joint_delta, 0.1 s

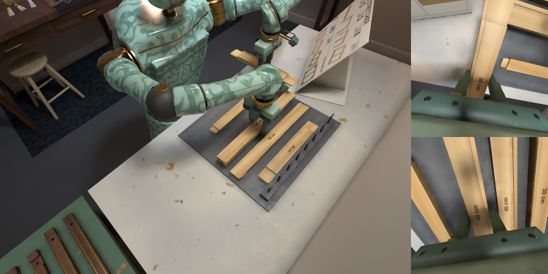R joints 122 9 -99 77 -110 104 -56, 589 -7 42, 0 -1 -100, 100 1 0, 40. L joints 123 51 -83 125 -116 123 33, 452 200 102, -1 0 -100, 1 -100 0, 40. Torso joints 130. Base. Camera 835 -448 688, -44 36 -82, 70 71 -7

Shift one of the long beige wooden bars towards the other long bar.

R485501496506493485512490 L500500500500500500500490 B500500500
